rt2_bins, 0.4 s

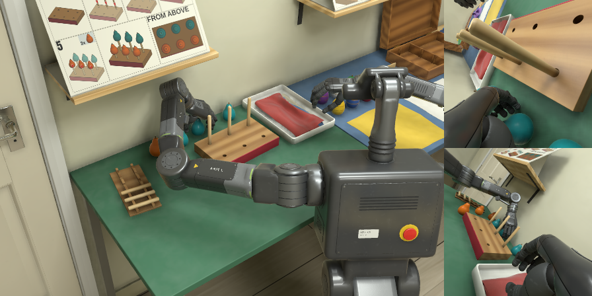R 542 55 127, 6 49 -87, 10 86 50, 26, tips 15 26 125, 21 67 126, 4 68 125, -12 68 122, -27 69 109. L 571 471 24, 27 16 -95, -24 97 10, 66, tips 15 -6 124, 21 -87 125, 4 -87 125, -12 -88 122, -28 -90 109. Base. Camera -870 431 1083, 78 -2 -62, -3 -100 0

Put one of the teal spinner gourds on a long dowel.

0 128 128 128 128 128 128 184 128 128 128 128 128 128 128 128 128 128 128 128 128 128 128 128 128 128 128 128 128 109 128 124 128 128 132 128 128 132 128 128 132 128 128 132 128 128 128 128
